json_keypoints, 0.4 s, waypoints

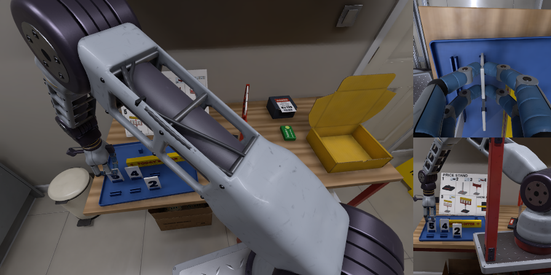R 702 406 888, 0 0 -100, 99 -13 0, 1, tips 18 -8 147, 18 9 146, -18 10 146, -18 -7 147. Base. Head -17 47. Camera 213 167 1505, 65 -19 -73, -29 -96 0
{"arm": {"points": [701.9, 405.4, 1007.8, 691.2, 407.3, 887.8, 711.9, 404.7, 887.8], "thumb": [18.5, -7.6, 146.5], "index": [18.4, 9.2, 146.4], "middle": [-18.4, 9.8, 146.4], "ring": [-18.4, -7.1, 146.5]}, "base": [0.0, 0.0, 0.000], "head": [-0.289, 0.825]}

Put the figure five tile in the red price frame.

{"arm": {"points": [701.9, 405.4, 1010.0, 691.6, 407.2, 890.1, 711.4, 404.7, 890.0], "thumb": [18.5, 19.6, 128.6], "index": [18.4, -29.0, 119.5], "middle": [-18.4, -27.5, 120.3], "ring": [-18.4, 29.1, 119.4]}, "base": [0.0, -0.2, 0.000]}
